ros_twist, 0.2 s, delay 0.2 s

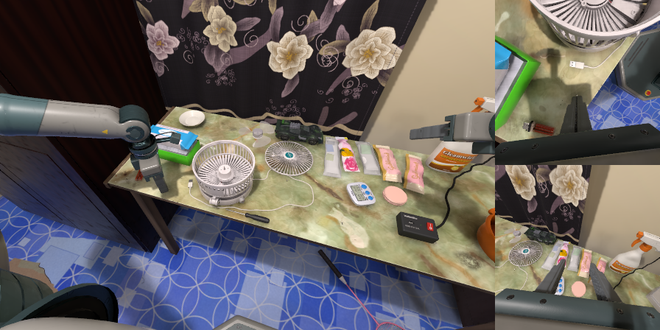R 653 -265 258, 68 18 -71, 25 -97 0, 60. L 467 415 12, 0 0 -100, -76 -66 0, 1. Base. Head 17 48. Camera 129 24 615, 63 20 -75, 30 -95 0

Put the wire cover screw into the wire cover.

right_twist: {linear: {x: 0.000, y: 0.000, z: 0.000}, angular: {x: 0.00, y: 0.00, z: 0.00}}
right_gripper: {position: 0.020}
left_twist: {linear: {x: 0.005, y: -0.016, z: 0.160}, angular: {x: -0.01, y: -0.03, z: -0.02}}
left_gripper: {position: 0.005}
cmd_vel: {linear: {x: 0.000, y: 0.000}, angular: {z: 0.00}}
head: {pan: 0.00, tilt: 0.00}
